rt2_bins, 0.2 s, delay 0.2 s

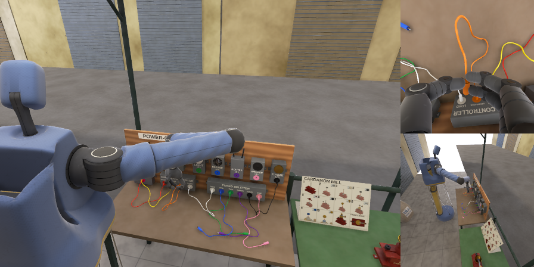R 639 -335 154, 8 -3 -100, 32 95 -1, 3, tips 0 -16 158, 15 6 160, -15 13 161. Base. Camera -585 -667 1197, 88 12 -46, 13 -99 -1

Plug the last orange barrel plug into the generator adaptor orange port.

0 149 139 136 128 130 141 255 128 128 128 128 128 128 128 128 128 128 128 128
